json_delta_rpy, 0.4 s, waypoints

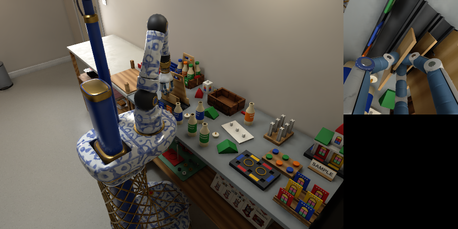R 352 243 111, 0 0 -100, 98 20 0, 1, tips 0 -11 146, 5 5 145, -6 5 145. Base. Camera -421 -855 947, 47 64 -60, 79 -62 -4

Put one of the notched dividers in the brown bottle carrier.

{"arm": {"position": {"x": 39.5, "y": -57.4, "z": 48.8}, "rotation": {"roll": -0.2, "pitch": 0.6, "yaw": 17.0}, "grip": 0.00, "thumb": {"thumb_x": 0.0, "thumb_y": 13.3, "thumb_z": -7.1}, "index": {"index_x": -13.0, "index_y": -8.8, "index_z": -9.1}, "middle": {"middle_x": 12.0, "middle_y": -7.8, "middle_z": -8.1}}}
